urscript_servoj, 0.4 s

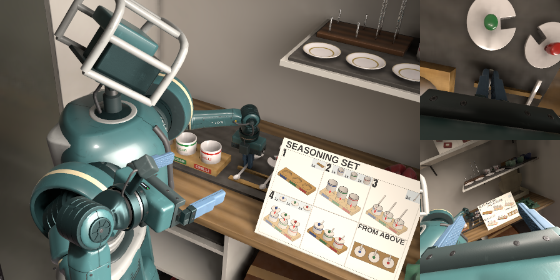R joints 48 48 31 132 -62 89 19, 278 -225 569, 45 88 -15, 88 -47 -11, 110. L joints -30 43 38 97 -135 89 55, 234 597 26, 3 11 -99, 97 -23 0, 7. Torso joints 502. Base. Camera 476 -875 1089, -21 81 -55, 96 28 4
servoj([0.8446, 0.8356, 0.5399, 2.3096, -1.0750, 1.5586, 0.3360]) # right
rq_move(0) # right
servoj([-0.5173, 0.7467, 0.6686, 1.6905, -2.3519, 1.5574, 0.9584]) # left
rq_move(239) # left
set_torso([0.502])
set_base([0.000, 0.000, 0.0000])

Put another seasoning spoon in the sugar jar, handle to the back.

servoj([0.8440, 0.8355, 0.5425, 2.3098, -1.0736, 1.5596, 0.3363]) # right
servoj([-0.5699, 0.7461, 0.7428, 1.7665, -2.3423, 1.5979, 0.9675]) # left
rq_move(255) # left
set_base([0.000, 0.000, -0.0004])
